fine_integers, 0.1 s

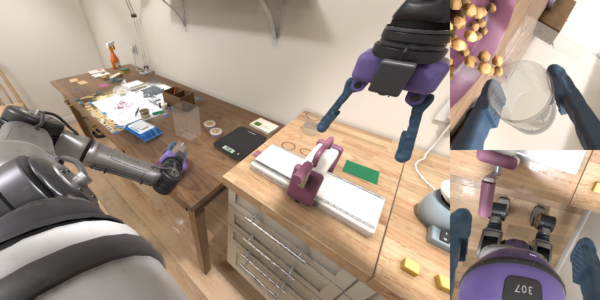R 440 68 1131, 0 0 -100, 0 -100 0, 100. L 421 601 823, 67 70 -24, -36 59 72, 44. Camera 103 58 1311, 57 52 -63, 67 -74 0
43970,6798,113093,31413,-6,0,10000,42094,60099,82257,277,19695,11265,4411

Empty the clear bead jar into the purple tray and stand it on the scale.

43968,6805,113092,31414,-4,2,10000,41378,60267,82469,-907,19056,10639,3457
